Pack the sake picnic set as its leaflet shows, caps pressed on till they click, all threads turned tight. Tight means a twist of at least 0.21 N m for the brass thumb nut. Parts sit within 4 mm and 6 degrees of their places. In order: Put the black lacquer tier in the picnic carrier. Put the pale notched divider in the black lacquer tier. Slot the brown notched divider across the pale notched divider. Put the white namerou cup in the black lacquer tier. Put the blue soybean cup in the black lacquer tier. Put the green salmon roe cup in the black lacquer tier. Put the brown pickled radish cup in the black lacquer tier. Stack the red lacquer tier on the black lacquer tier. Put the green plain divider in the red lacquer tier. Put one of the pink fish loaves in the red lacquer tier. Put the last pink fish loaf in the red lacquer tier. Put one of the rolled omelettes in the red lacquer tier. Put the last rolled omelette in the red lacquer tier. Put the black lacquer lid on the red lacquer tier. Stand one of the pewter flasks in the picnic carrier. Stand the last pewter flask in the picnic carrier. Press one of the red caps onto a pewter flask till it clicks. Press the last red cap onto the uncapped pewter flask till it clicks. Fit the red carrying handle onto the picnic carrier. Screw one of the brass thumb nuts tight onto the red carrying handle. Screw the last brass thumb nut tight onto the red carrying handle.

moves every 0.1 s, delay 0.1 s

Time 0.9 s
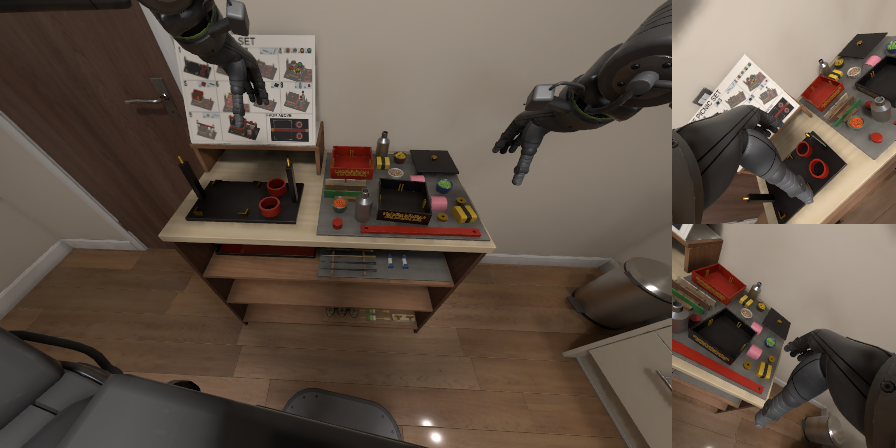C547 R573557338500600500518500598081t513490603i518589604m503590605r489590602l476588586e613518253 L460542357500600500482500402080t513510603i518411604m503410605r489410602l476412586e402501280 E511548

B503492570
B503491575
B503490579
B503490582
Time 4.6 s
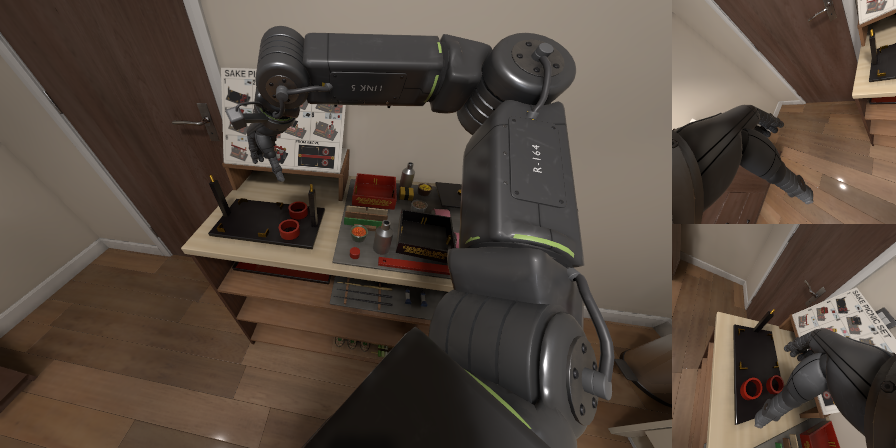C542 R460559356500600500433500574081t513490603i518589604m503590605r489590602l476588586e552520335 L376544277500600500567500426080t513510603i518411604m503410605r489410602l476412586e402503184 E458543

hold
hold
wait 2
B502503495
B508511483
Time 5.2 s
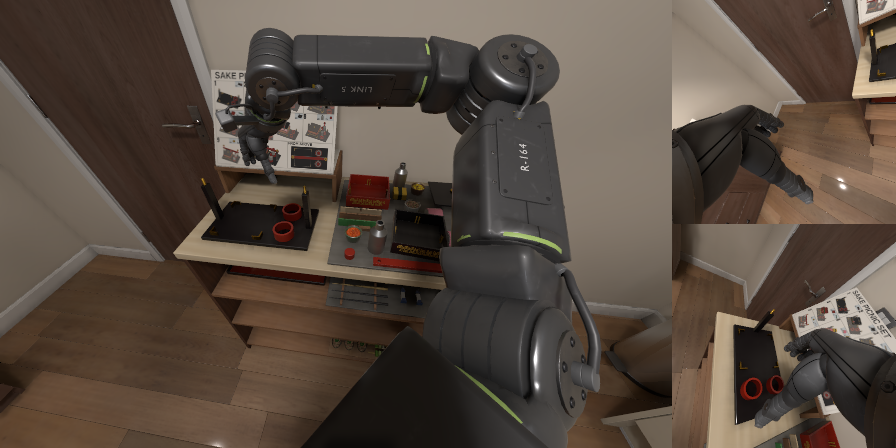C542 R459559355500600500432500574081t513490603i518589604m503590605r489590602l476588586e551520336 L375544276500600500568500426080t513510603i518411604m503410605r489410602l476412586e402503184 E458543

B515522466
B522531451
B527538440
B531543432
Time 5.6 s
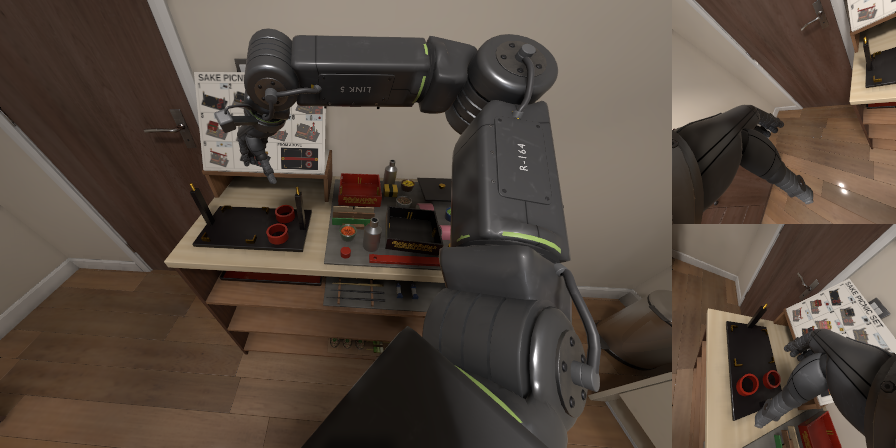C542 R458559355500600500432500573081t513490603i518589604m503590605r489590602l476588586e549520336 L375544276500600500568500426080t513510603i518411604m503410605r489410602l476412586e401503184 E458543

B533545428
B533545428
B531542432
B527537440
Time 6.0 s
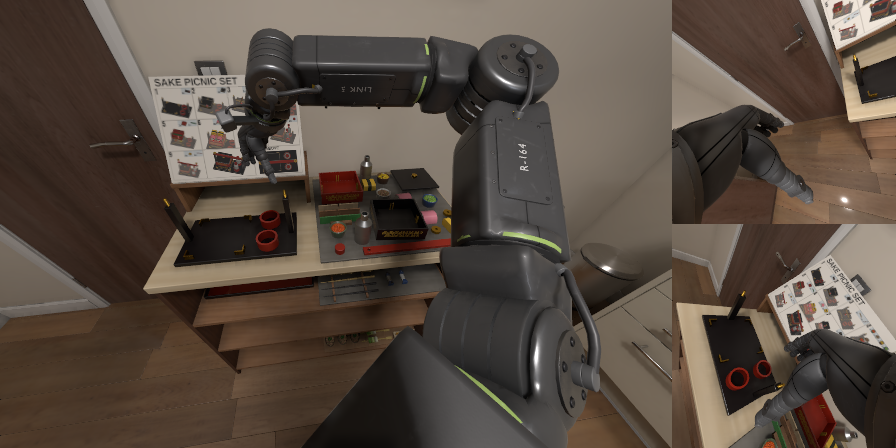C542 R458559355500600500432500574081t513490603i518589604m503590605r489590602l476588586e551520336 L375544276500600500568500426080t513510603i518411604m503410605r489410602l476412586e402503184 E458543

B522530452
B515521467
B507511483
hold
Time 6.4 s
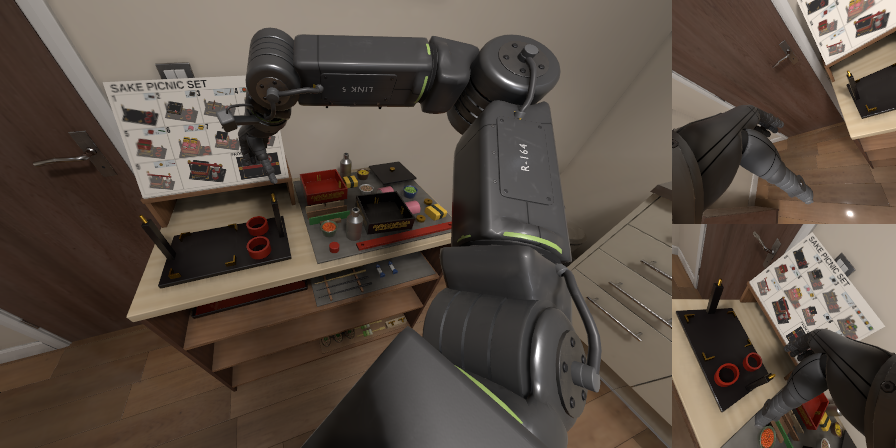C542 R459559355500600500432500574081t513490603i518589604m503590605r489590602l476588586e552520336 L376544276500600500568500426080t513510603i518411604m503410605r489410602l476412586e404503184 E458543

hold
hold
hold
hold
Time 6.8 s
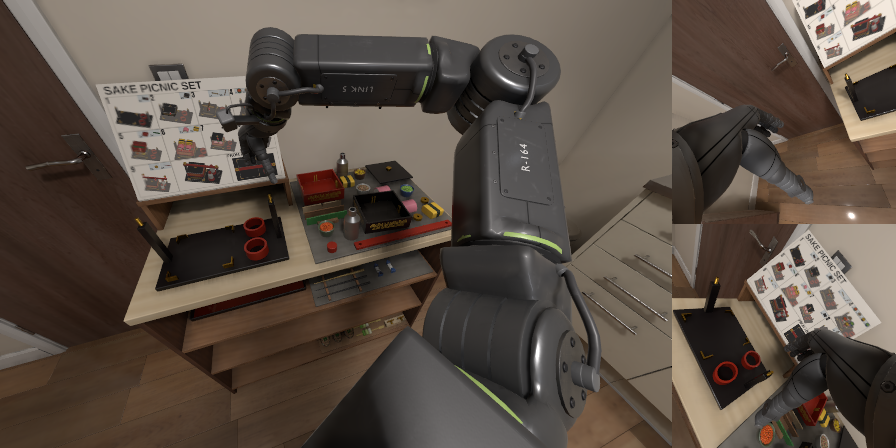C542 R458558355500600500432500574081t513490603i518589604m503590605r489590602l476588586e550520336 L376543276500600500568500426080t513510603i518411604m503410605r489410602l476412586e402503183 E458543

hold
hold
hold
hold
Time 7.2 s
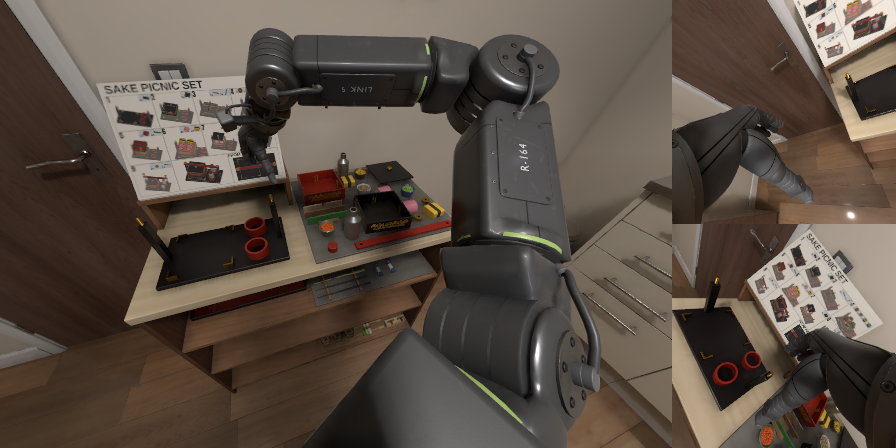C542 R459559355500600500432500574081t513490603i518589604m503590605r489590602l476588586e551520336 L376544276500600500568500426080t513510603i518411604m503410605r489410602l476412586e402503183 E458543

hold
hold
R500500498499500501500
R499503494494502504500
R497506486485505509500
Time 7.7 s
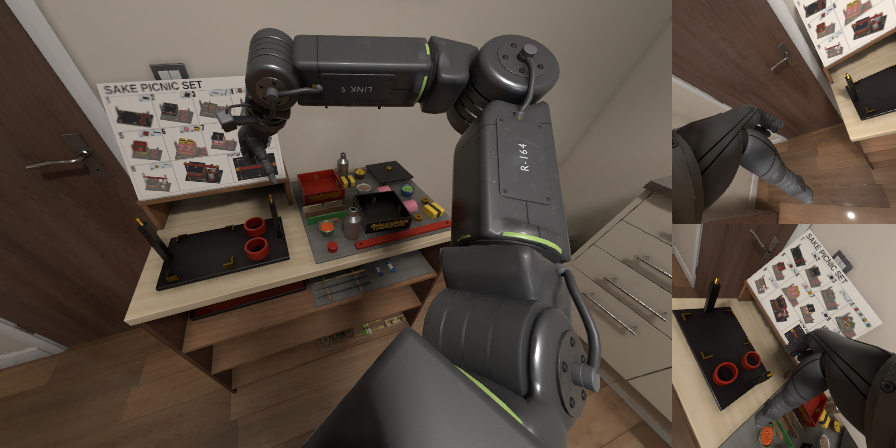C542 R458559355500600500432500574081t513490603i518589604m503590605r489590602l476588586e551520336 L375544276500600500568500426080t513510603i518411604m503410605r489410602l476412586e402503184 E458543

R494510478473509516500
R492509470461515522500
R491505465448521527500
R492495464436527530500
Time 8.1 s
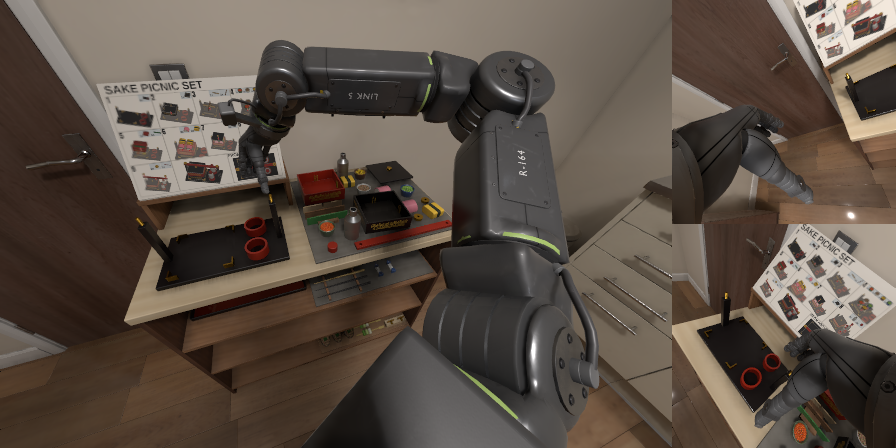C542 R456562348484595475438510578081t513490603i518589604m503590605r489590602l476588586e554525338 L375544276500600500568500426080t513510603i518411604m503410605r489410602l476412586e402503184 E458543

R495482469423534532500
R501467482411540531500
R510457502400544530500
R523453527391547529500
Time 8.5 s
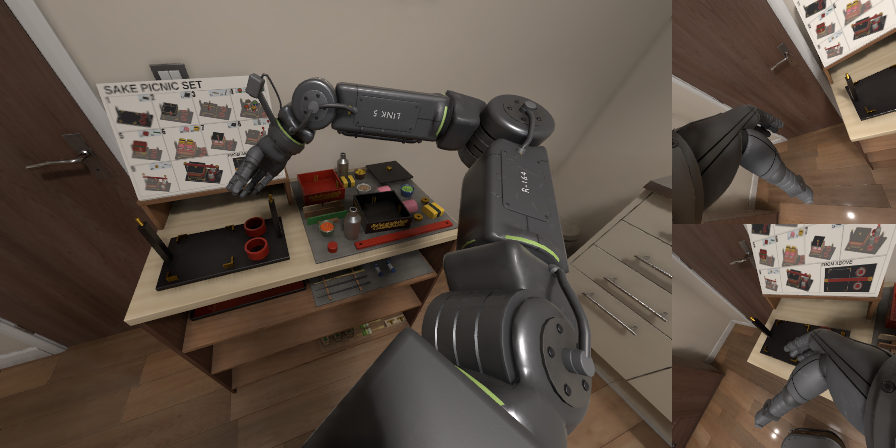C542 R452556336439539431456556570081t513490603i518589604m503590605r489590602l476588586e564538338 L375544276500600500568500426080t513510603i518411604m503410605r489410602l476412586e402503183 E458543

R539458552383548528500
R557471573377547528500
R575491585374545530500
R591514586374543533500
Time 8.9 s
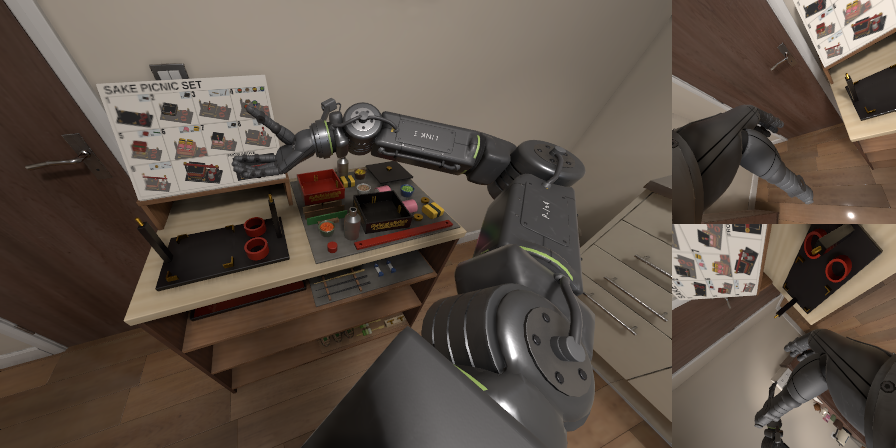C542 R464538355417444507444580478081t513490603i518589604m503590605r489590602l476588586e585554327 L375544276500600500568500426080t513510603i518411604m503410605r489410602l476412586e402503183 E458543

R602535577378542538500
R608550559384543541500
R608560536392545543500
R603562513402546543500
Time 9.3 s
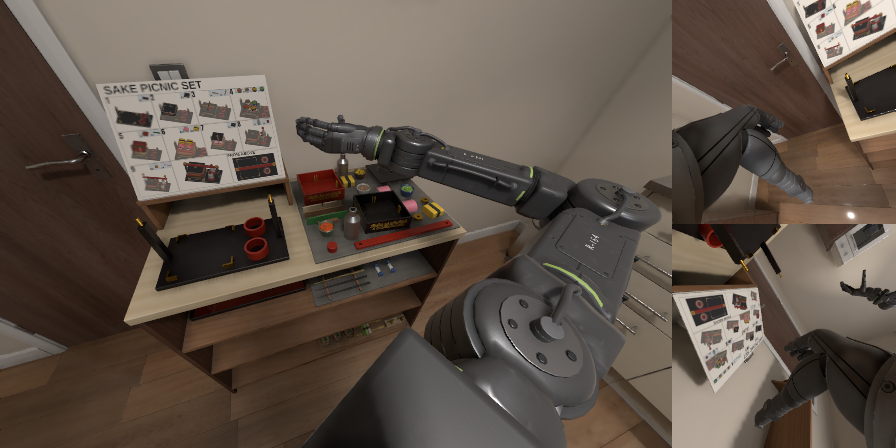C542 R499551384462501593408487462081t513490603i518589604m503590605r489590602l476588586e600556308 L375544276500600500568500426080t513510603i518411604m503410605r489410602l476412586e402503184 E458543

R594559493412547542500e525481442
R582551478424547539500e518476447
R569542468434546535500e513472451
R556533464445542529500e507472459
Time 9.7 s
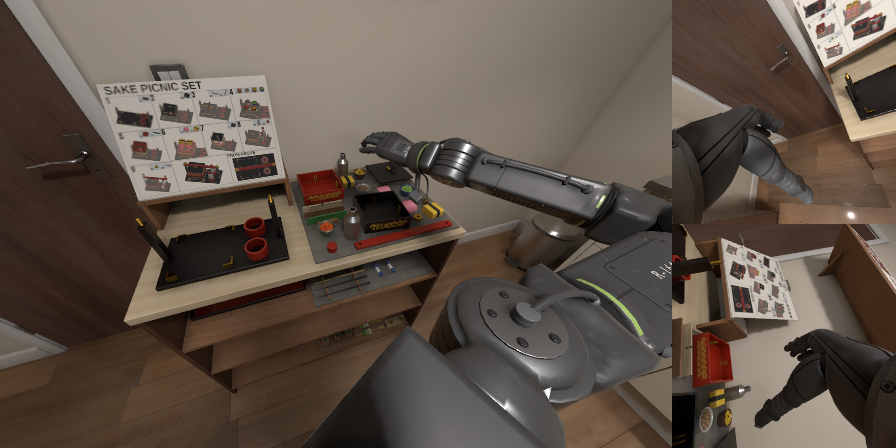C542 R527571383486571569425447539081t513490603i518589604m503590605r489590602l476588586e606552294 L375544276500600500568500426080t513510603i518411604m503410605r489410602l476412586e402503184 E458543

R543524464456537524500e503473466
R532516468466531518500
R523510474475523512500
R514506483484515507500
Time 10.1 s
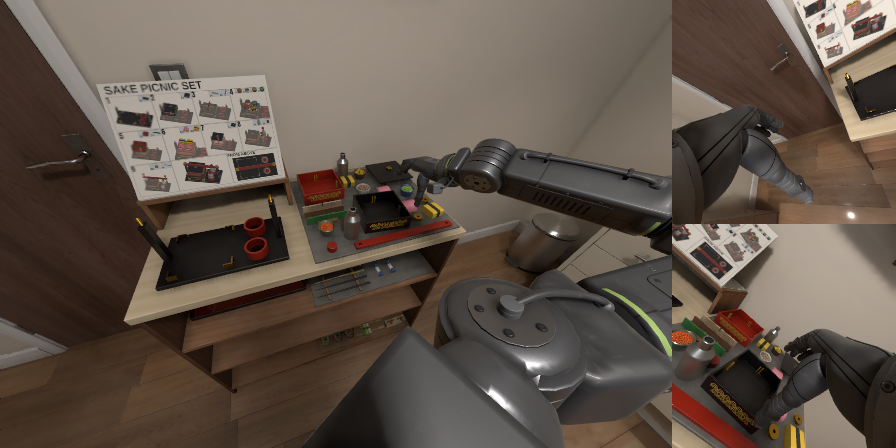C542 R544581371482594528469468589081t513490603i518589604m503590605r489590602l476588586e608543281 L375544276500600500568500426080t513510603i518411604m503410605r489410602l476412586e402503184 E458543

R507503491
hold
R501499498499501500500
hold
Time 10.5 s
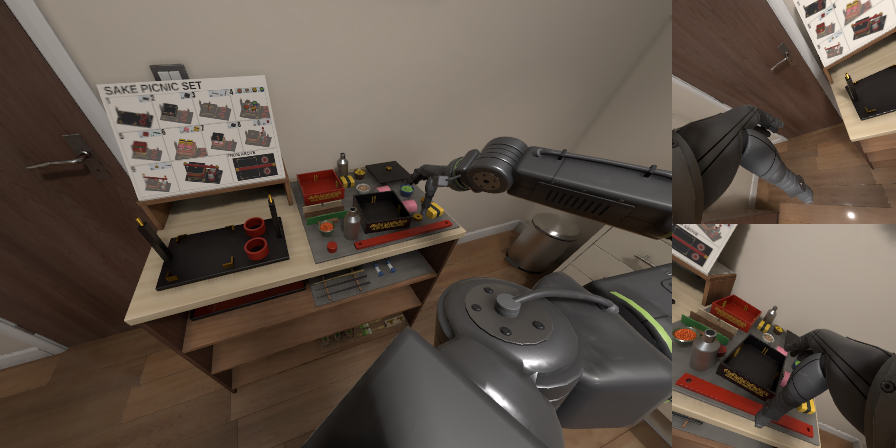C542 R547583366479596517483479596081t513490603i518589604m503590605r489590602l476588586e608541278 L375544276500600500568500426080t513510603i518411604m503410605r489410602l476412586e402503184 E458543

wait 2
R500500499
hold
Rr500499500
Ri501500500m501500500r500483501l501493503
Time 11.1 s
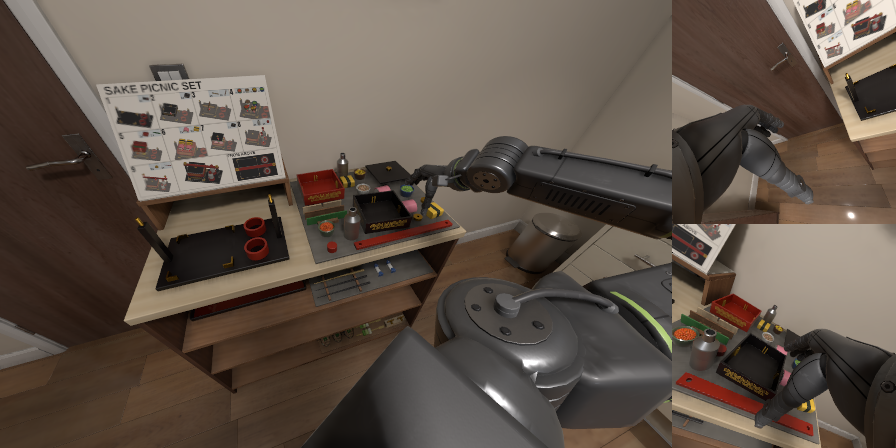C542 R547583366479596517483480596081t513490603i518589604m503590605r489590602l476588586e608541278 L375544276500600500568500426080t513510603i518411604m503410605r489410602l476412586e402503184 E458543

Ri502500500r501456489l503469505
Rm502500500r502447464l506449489
Rr502463455l505454465
Rr501487465l504477461
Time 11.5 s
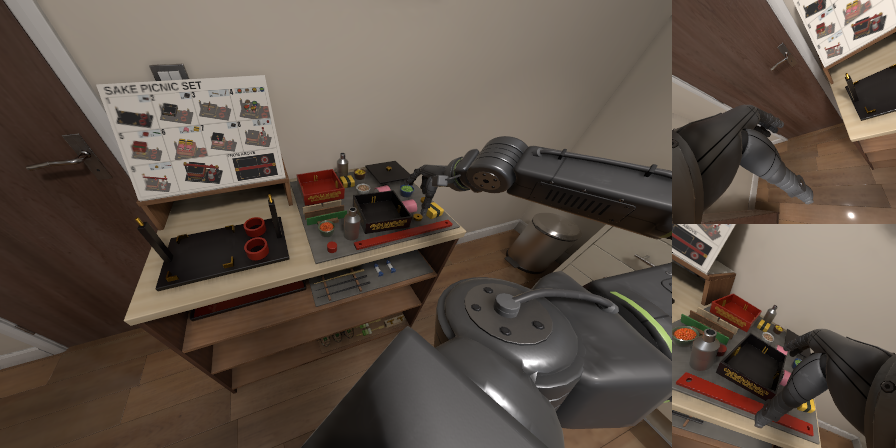C542 R547583366479596517483480596081t513490603i519589604m505590605r491538580l479545585e608541278 L375544276500600500568500426080t513510603i518411604m503410605r489410602l476412586e402503184 E458543

Rl501496475
Rr500500496
R500499500t500502501i500494501m500497500r500500499l500500497 L500499496
R499501502503501501500t500508501i500489501m500492500 L498499482
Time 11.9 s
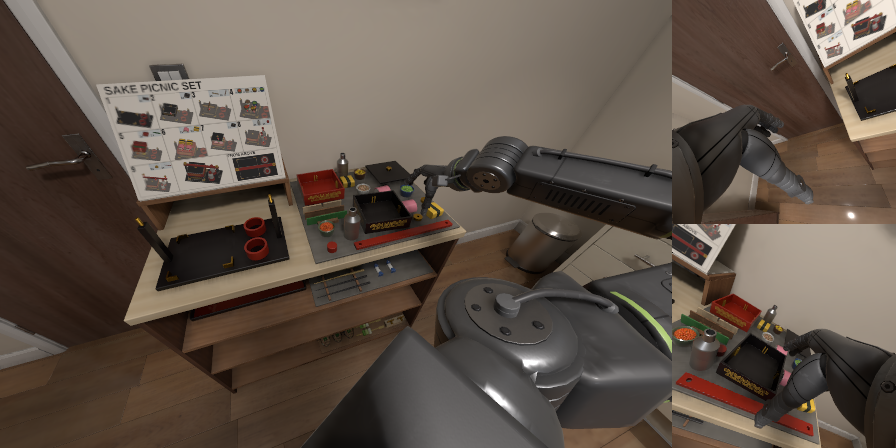C542 R547583366479596517483479596081t513489603i520589604m505590605r491533556l482533552e608541278 L375544276500600500568500426080t513510603i518411604m503410605r489410602l476412586e402503184 E458543

R497506506507501502500t500511501i500486501m500488500l500500499 L496499465
R491519511510502502500t500512501i500488500m500488500 L494500448
R484533515513502503500t500512500i500489500m500488500 L493500438
R477543518513502503500t500512500i500489500m500488500 L492500438
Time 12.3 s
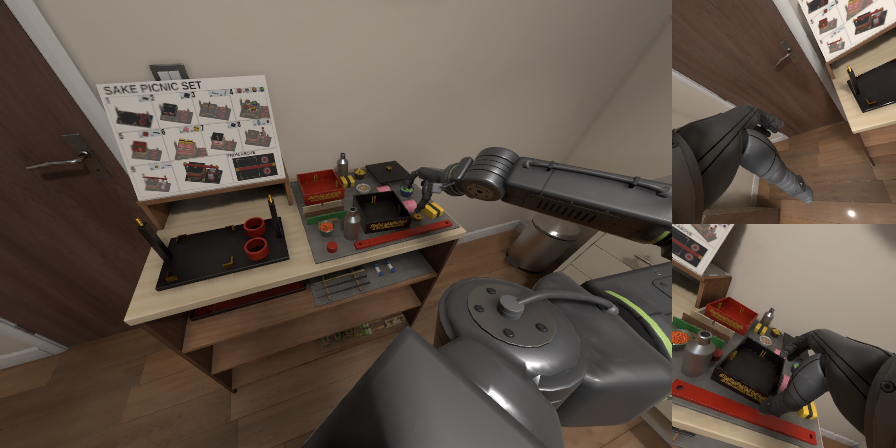C542 R546587369478594524485472595061t513502605i520573605m505577605r491534556l482533550e609544280 L374544265500600500568500427080t513510603i518411604m503410605r489410602l476412586e401507175 E458543

R474545518514502503500t500511500i500489500m500488500 L493500444e505530455
R475537516514502502500t500511500i500489500m500488500 L495500455e509521465
R478527512514503502500t500510500i500495500m500489500 L497500466e511512474
R485517506512502502500t500509500i500496500m500495500 L499500479e508506485
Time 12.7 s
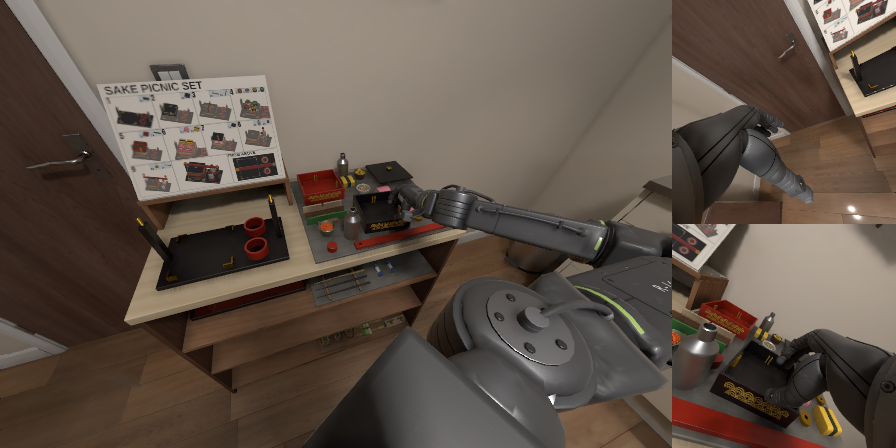C542 R537601377476588541489455589030t513517605i520559606m505560605r491534556l482533550e607561290 L371544246500600501568501426080t513510603i518411604m503410605r489410602l476412586e403519157 E458543

R492509502509502502500t500504500m500497500 L499500489e504502493
R497504499t500500499 Le502499498
Rt500505499i500496499m500496499r500500499l500500499
Rt500501500i500499500m500499500l501500500
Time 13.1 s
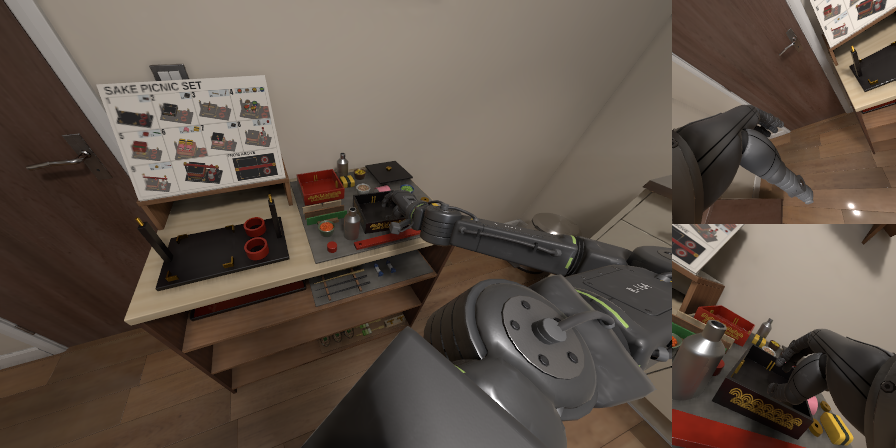C542 R534604378475584548491448585024t513520604i520557606m505557605r491534556l482533550e607566291 L371544243500600500568500426080t513510603i518411604m503410605r489410602l476412586e404519155 E458543

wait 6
R501499499 L501499498
hold
hold
hold
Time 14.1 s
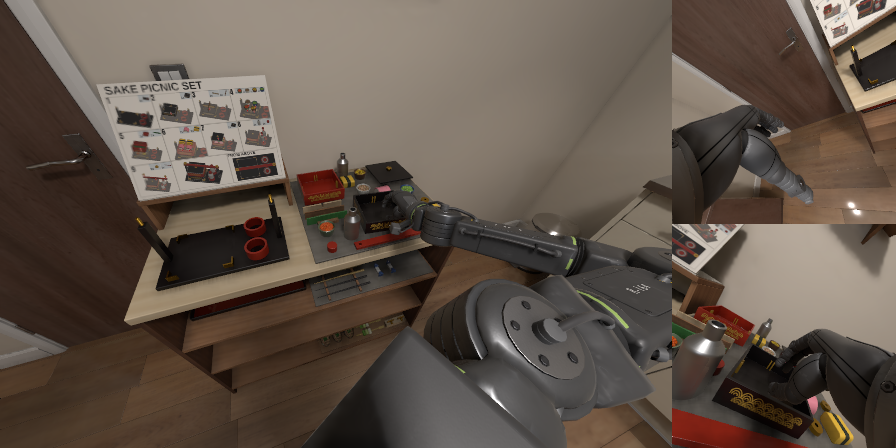C542 R535604377475584548491448585022t513522605i520556606m505556605r492533555l482533550e607567291 L371544243500600500568500426080t513510603i518411604m503410605r489410602l476412586e405519155 E458543

hold
R499510501
R498521502
R497529503
R498529502
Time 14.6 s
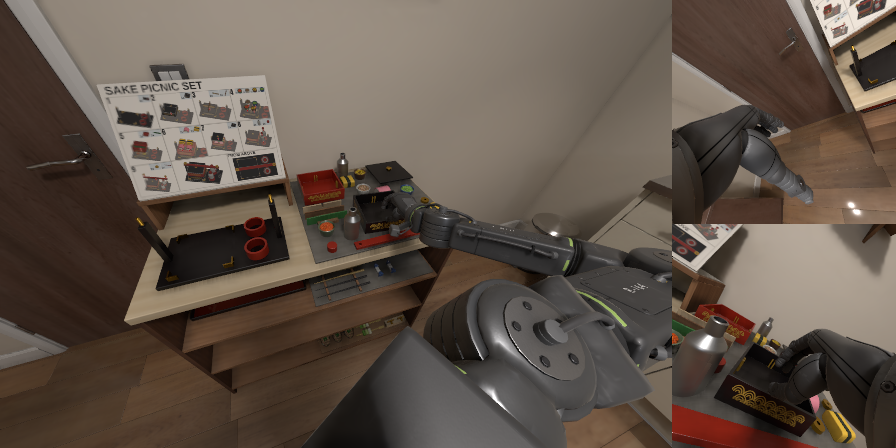C542 R534607378475584549491448585022t513522605i520556606m505556605r492533555l482533550e606568292 L371544243500600500568500426080t513510603i518411604m503410605r489410602l476412586e405519155 E458543

R499526501
R500522500
R500514499501499501500
R500507499
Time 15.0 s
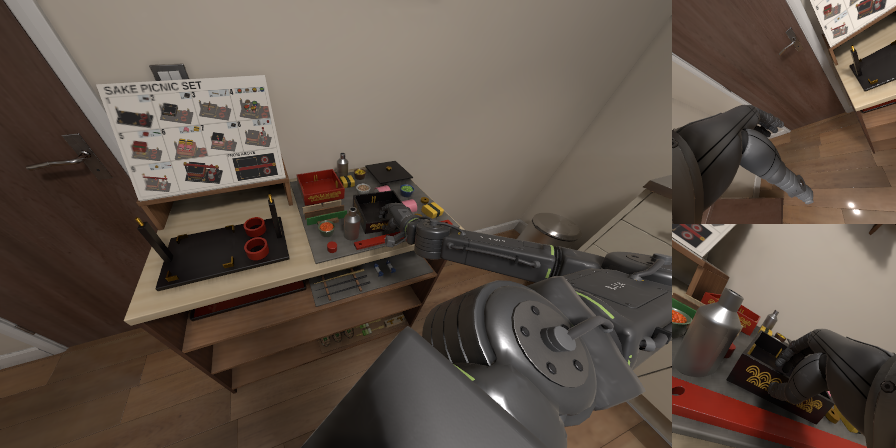C542 R534616379475584549491448585022t513522605i520556606m505556605r492533555l482533550e605572293 L371544243500600500568500426080t513510603i518411604m503410605r489410602l476412586e405519155 E458543

hold
Rt500503500i500497500m500497500
Rt500505500i500494500m500495500
Rt500505500m500495500
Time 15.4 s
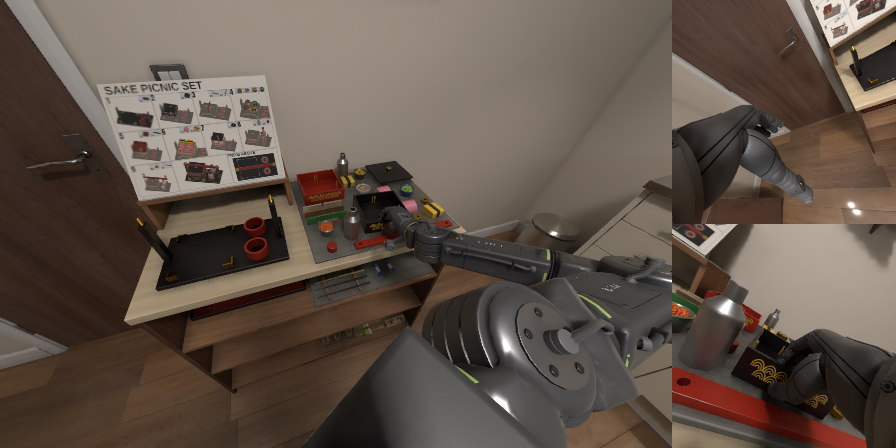C542 R533618379474583549491447585021t513522605i520556606m505556605r492533555l482533550e605573293 L371544243500600500568500426080t513510603i518411604m503410605r489410602l476412586e405519155 E458543

Rt500505500i500494500m500495500
Rt500505500i500495500m500495500
Rt500505500
Rt500503499i500497499m500499499
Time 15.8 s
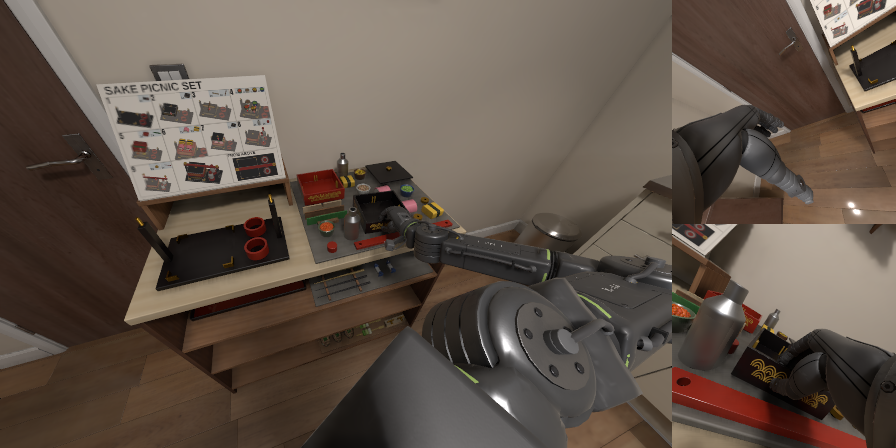C542 R533618379474583549491447585008t513528605i520549606m505549606r492533555l482533550e605573293 L371544243500600500568500426080t513510603i518411604m503410605r489410602l476412586e405519155 E458543

Rt501508497i499495498m500497498r500501498l500500498
R501497500r500500497
R502483503t501509497i499495498m500496498
R504466507499500499500t501512495i499493497m499495497r500500498l501500498
R504450515t501514494m499494497r500500498e503474506
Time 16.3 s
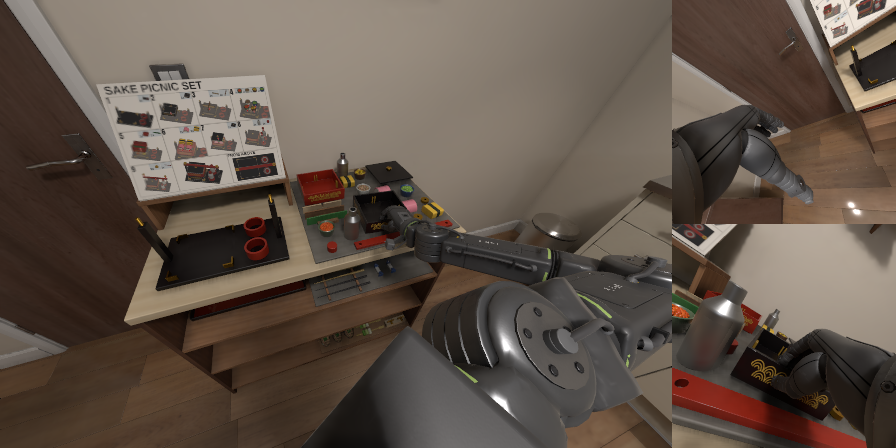C542 R534617379474583549491448585004t513531604i520547605m506548605r492534553l482533548e605572293 L371544243500600500568500426080t513510603i518411604m503410605r489410602l476412586e405519155 E458543

R501440523498499498500t501516494i498490497m499492497r500500498l501500498e500469514
R492437527498498498500t501516494i498490496m500492496r500500498l500500498e495471523
R480437525497498497500r500500498e490477531
R466441518497498498500m500494497r500500498l500500498
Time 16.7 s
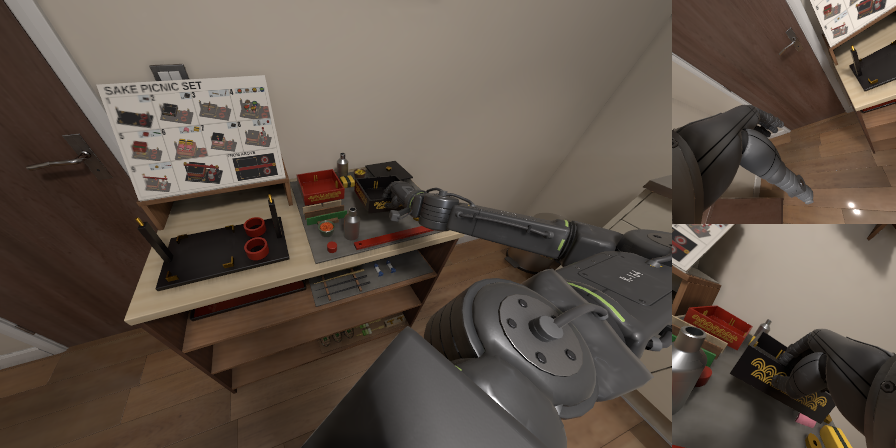C542 R533596387475585546489451586002t513532604i520547605m505546604r492533550l482533546e604560300 L371544243500600500568500426080t513510603i518411604m503410605r489410602l476412586e404519155 E458543

R456445512498498498500t501515494i498492497r500501498l500501498
R448452504498498499500t501514495
R443457498499498499500t501513495i499493497
R439463493499499499500m499495497r500501499l500501499
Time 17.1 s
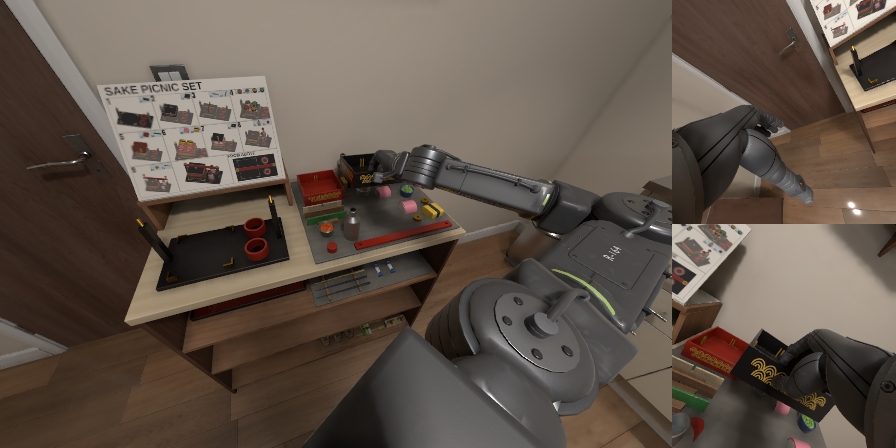C542 R521581391476588542486454588002t513532604i519547605m506547605r492534548l482534544e599558311 L371544243500600500568500426080t513510603i518411604m503410605r489410602l476412586e404519155 E458543

R437468489499499498500i499493497
R436472485499499498500t501512496i498493498
R435476482499498499500
R435480479t501514495i498492497m499493497r499501499
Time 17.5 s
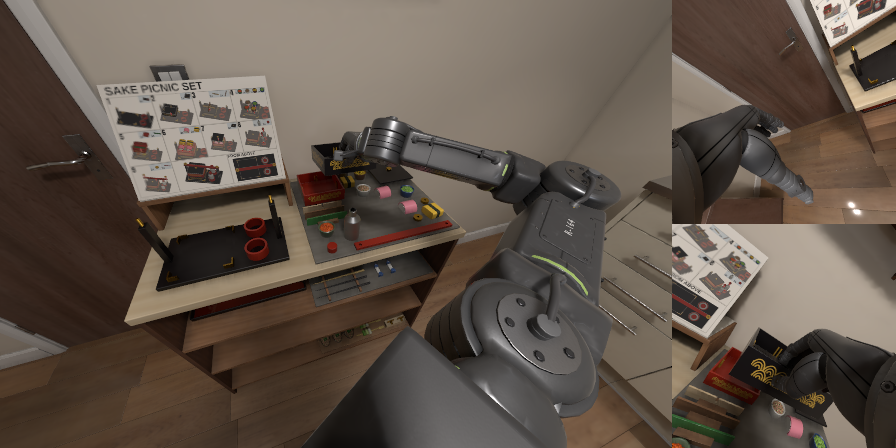C542 R500570388477589540484456589003t513532604i520547605m505547605r492535547l482535543e586554327 L371544243500600500568500426080t513510603i518411604m503410605r489410602l476412586e405519155 E458543

R434484477499498499500e442483535
R433489474t501513495m500494497e441466528
R433492473499499499500e440449519
R436495472499499499500t501511496i499493498m500495497e439442510
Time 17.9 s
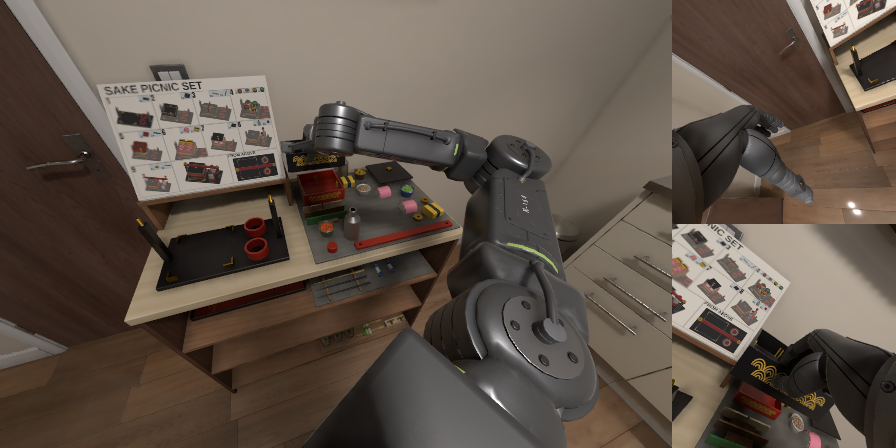C542 R477564381478590537482458589003t513532604i519547605m505547605r491536547l482535543e567548339 L371544243500600500568500426080t513510603i518411604m503410605r489410602l476412586e405519154 E458543

R438498471e437447504
R439502470499499499500i499494498e434456500
R439507468499499499500t501510496e431460494
R439512467499499499500e429461487
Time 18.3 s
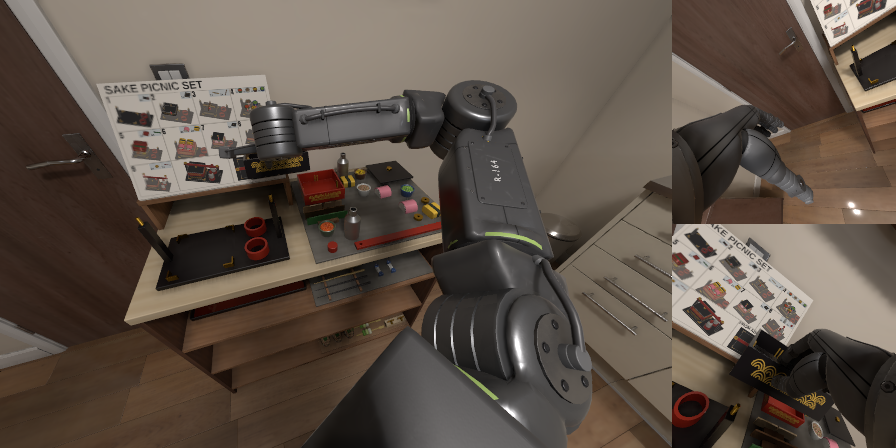C542 R456564371478591536481460590003t513531604i520547606m505547605r491536547l482535543e546530342 L372544243500600500568500426080t513510603i518411604m503410605r489410602l476412586e405519155 E458543

R440516466499499499500e427463479
R443519465499499499500t501512496e428469474
R445524465499498499500t501513495i499493497m499494497e429478471
R448529465498498499500t501514495i499492497e432491472
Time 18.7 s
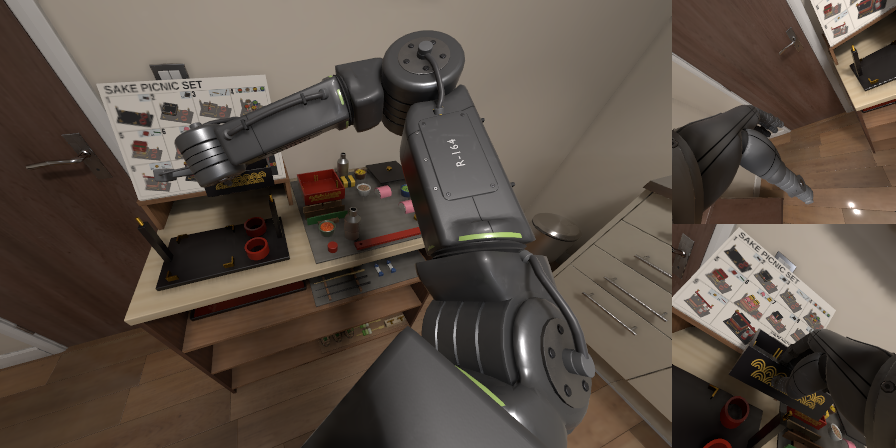C542 R433570359480592534479462590003t513531604i520547605m505547605r491536547l482535543e516516333 L372544243500600500568500426080t513510603i518411604m503410605r489410602l476412586e405519155 E458543

R451534465e436505476
R455540465498498499500m500493496e442518481
R459544467498498499500t501514495e447527485
R467546471e455531488
